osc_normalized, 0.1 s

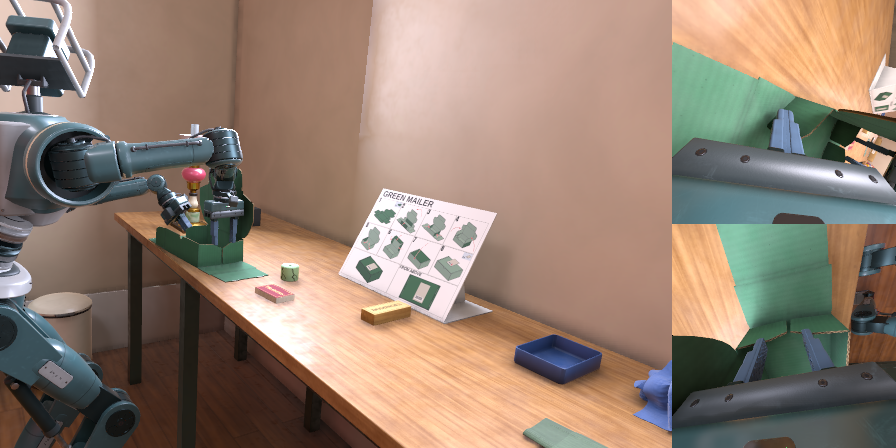R 503 -90 859, 3 0 -100, -100 2 -3, 50. L 547 187 818, 34 -57 -75, 12 -76 63, 0. Base. Camera -310 -1382 1226, 69 70 -19, 72 -69 8

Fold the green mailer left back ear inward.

[0.000, 0.000, 0.000, 0.000, 0.000, 0.000, 0.11, -0.029, -0.068, 0.001, 0.093, -0.018, -0.049, 1.00, 0.000, 0.000, 0.000]
